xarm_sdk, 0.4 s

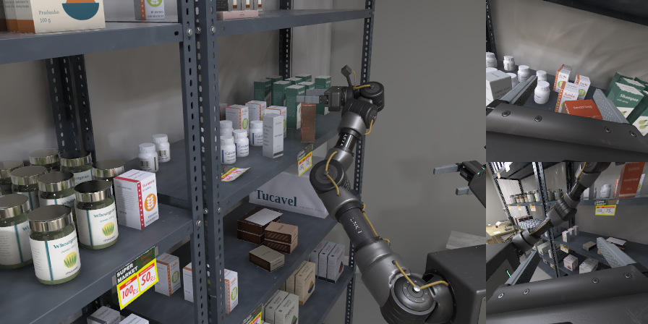R 371 -53 326, 8 99 -7, 98 -7 16, 110. L 660 291 547, 60 80 -3, 80 -60 0, 108. Camera -750 855 838, 92 -23 -32, -25 -97 -1
right.set_servo_cartesian([371.4, -52.7, 326.2, 113.9, -80.0, 151.7])
right.set_gripper_position(850)
left.set_servo_cartesian([660.2, 290.6, 547.4, -178.8, -88.1, 52.1])
left.set_gripper_position(834)

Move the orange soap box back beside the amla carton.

right.set_servo_cartesian([371.4, -53.0, 326.2, 114.0, -80.0, 151.7])
left.set_servo_cartesian([689.9, 260.7, 544.6, -179.1, -88.1, 62.9])
